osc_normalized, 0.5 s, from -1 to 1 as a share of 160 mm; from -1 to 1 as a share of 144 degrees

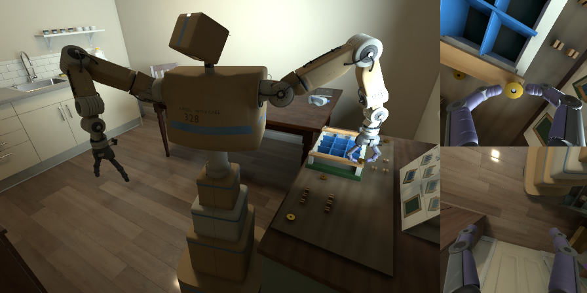R 295 -367 148, 0 0 -100, 0 100 0, 126, tips 0 -74 146, 0 74 147. L -96 636 100, 0 0 -100, -23 97 0, 36, tips 0 27 130, 0 -26 130. Base. Camera 910 327 713, -82 -28 -49, -29 96 -6

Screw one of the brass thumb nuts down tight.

[0.000, -0.002, -0.001, 0.000, 0.000, 0.000, -1.00, 0.000, 0.000, 0.000, 0.000, 0.000, 0.000, 0.003, -0.001, -0.003, 0.003, 0.001, 0.438, 0.42, 0.000, 0.000, 0.000, 0.000, 0.000, 0.000, 0.000, 0.000, 0.000]
